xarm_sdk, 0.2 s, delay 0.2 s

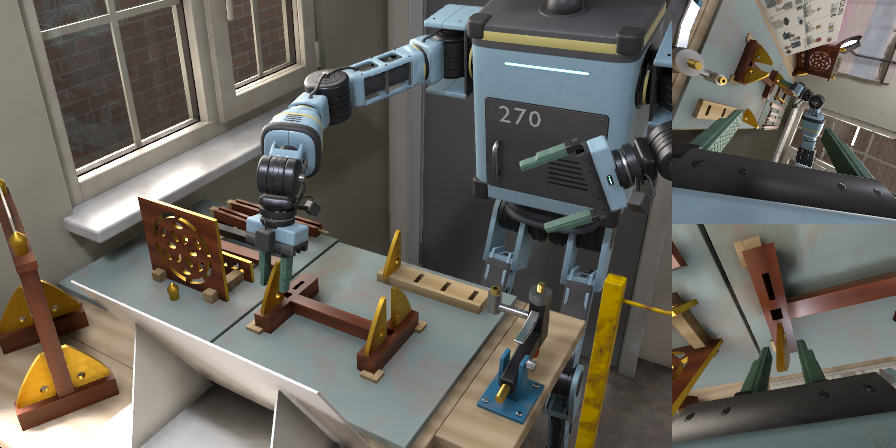R 652 -305 101, 20 0 -98, 0 100 0, 35. L 473 124 309, 37 -84 -41, 16 -37 91, 110. Base. Camera 1465 418 824, -71 -50 -49, -56 83 -5
right.set_servo_cartesian([652.4, -305.0, 101.5, -179.9, 11.8, 180.0])
right.set_gripper_position(273)
left.set_servo_cartesian([473.2, 123.8, 309.0, 114.0, 0.0, 23.8])
left.set_gripper_position(850)
base.move(0.0, 0.0, 0.0)

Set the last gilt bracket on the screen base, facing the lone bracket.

right.set_servo_cartesian([626.9, -298.2, 157.0, -173.5, 11.2, 179.1])
left.set_servo_cartesian([473.0, 124.0, 308.8, 114.0, 0.0, 23.8])
